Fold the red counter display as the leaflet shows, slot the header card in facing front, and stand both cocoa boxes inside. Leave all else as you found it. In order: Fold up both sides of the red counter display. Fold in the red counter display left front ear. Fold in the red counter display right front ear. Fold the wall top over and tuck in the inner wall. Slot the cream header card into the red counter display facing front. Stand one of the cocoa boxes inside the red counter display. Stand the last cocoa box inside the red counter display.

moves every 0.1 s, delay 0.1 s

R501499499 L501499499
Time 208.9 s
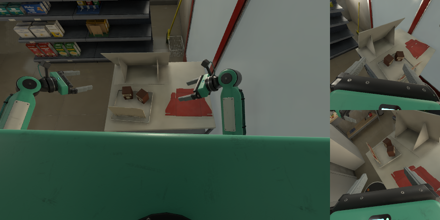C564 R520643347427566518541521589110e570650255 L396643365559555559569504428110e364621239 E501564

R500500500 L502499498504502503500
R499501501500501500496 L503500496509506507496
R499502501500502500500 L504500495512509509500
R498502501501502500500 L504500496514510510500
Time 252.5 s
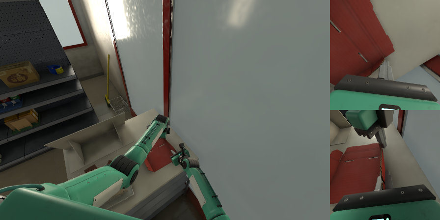C544 R510711372461558571586495551003e555654246 L494711397507598516511483598000e455639302 E512544

L492499474498481497500
R502502499500501500500 L501500472498480497500
L509500472498480497500
L516500474498482497500
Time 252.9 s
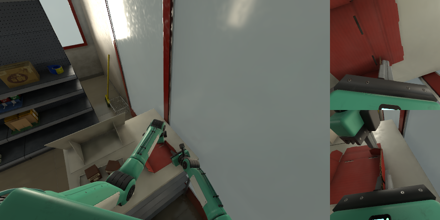C544 R510711371459558571585497552003e557654246 L492711388507598517482485597000e456646291 E512544

L519499481498483497500
L520499489499485498500
R500502500 L518499495499488498500
L511493498499488498500
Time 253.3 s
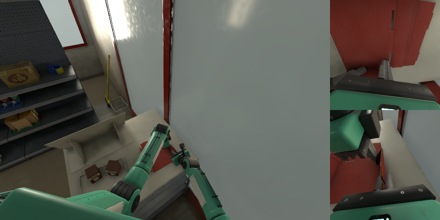C544 R510711372461558572586496551003e555654247 L500712382507598516458488590000e462646287 E512544

L503480499499486498500e499500502
L491472501499484498500
L476473503499483497500
L464480501498481496500
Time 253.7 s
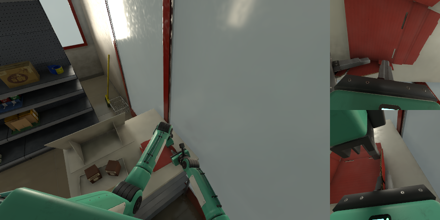C544 R510711372461558572586495551003e555654246 L498704382506599516441491580000e461647286 E512544

L456487496498480497500
L452492491499480497500
L451495488499481497500
L451497486499482497500
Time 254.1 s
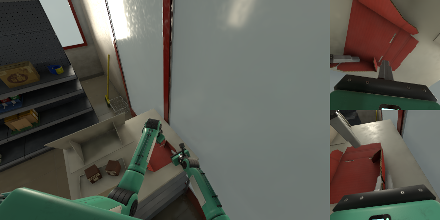C544 R510711372461558572586496551003e555654246 L480699380507598516421496561000e455651279 E512544

L450498485498483498500
L449502484499484498500
L452506484499486498500
L462518486499488498500
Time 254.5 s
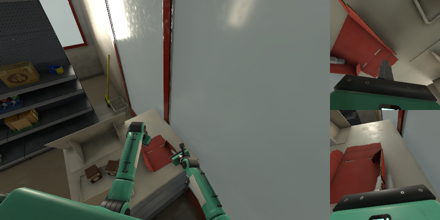C544 R510711372461558572586496551003e555654247 L457699373507598516408500538000e449654271 E512544

L477532492499488499500
L498534502499487498500
L518520515499484498500
L529505519499482497500
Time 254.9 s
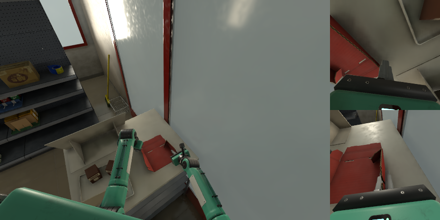C544 R510711373461558572586496551003e555654247 L453710373507599515403504522000e451653272 E512544

L532499513499481497500
L529498503499480497500
L527497495499480497500e514498497
L523498486499480497500e500502490
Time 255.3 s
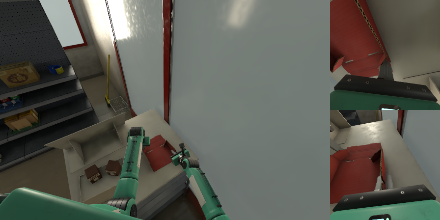C544 R510711372461558572586496550003e555654246 L466711377507599516401509491000e460651275 E512544

L518500479498481497500e493505484
L512500477499482497500e492506481
L506501477499483497500e491507481
L501501479499486498500e494505483
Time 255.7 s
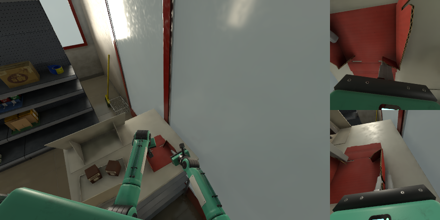C544 R510711372461558571586496551003e555654247 L472711369507599516406512468000e457653267 E512544

L498501483499489498500e499502486
L498492490499491498500e504500492
L500477498499492498500e497500501
L501468510499494499510e492500514
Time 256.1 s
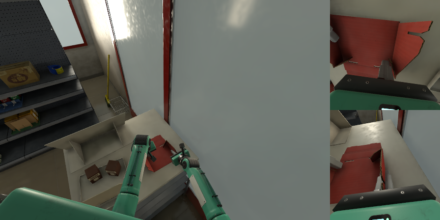C544 R510711373461558571586496551003e555654247 L471707364507599515414514452000e457654263 E512544

L499468522499496500507e495496527
L496476527498494502527
L493486524497489503500
L491494518495485504540
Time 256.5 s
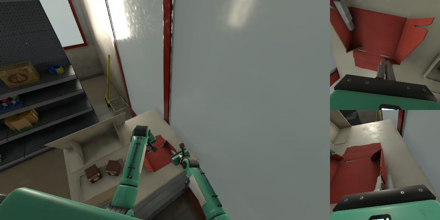C544 R510711372461558571586496551003e555654247 L470698373504599513419511443028e457652274 E512544

L489496515494483504524
L487498515495484504530
L484501517495486503500
R501501499502500500500 L480507520495490501537
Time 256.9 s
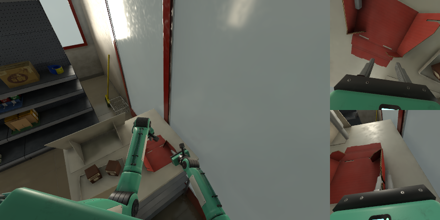C544 R510711372461558571586496551003e555654247 L465697379497600506432503427078e459648284 E512544

R501499499505500502500 L476513523495495497500
R501497499507500503500 L478524520496499496500
R501497499508500504500 L486535512
R501497500506500503500 L494537504
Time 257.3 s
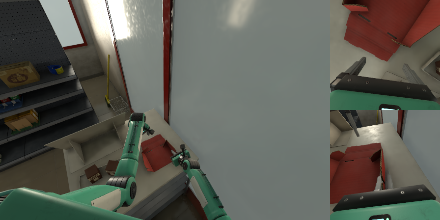C544 R510710372459552575586496550003e559654245 L457705388500600499437499422110e454644296 E512544

L499528500
R501500500 L501516499
hold
R501501499501500500500
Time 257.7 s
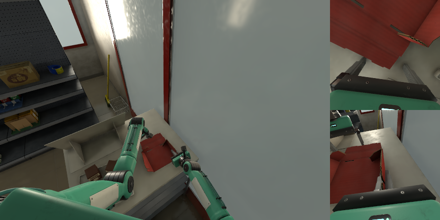C544 R510710373458549577586496550003e561654246 L456715389500600500437500423109e453643297 E512544

hold
hold
R501501500 L502501492
R501501500499500502500 L504498487
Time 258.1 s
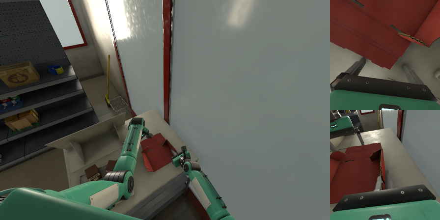C544 R510710372458549576586496550003e561654246 L456714389500600500437500422110e453644297 E512544

R501502500494499505500 L506494485
R501504500489499507500 L507490487
R501506501487499507500 L509492487
R500506501489500507500 L511496485
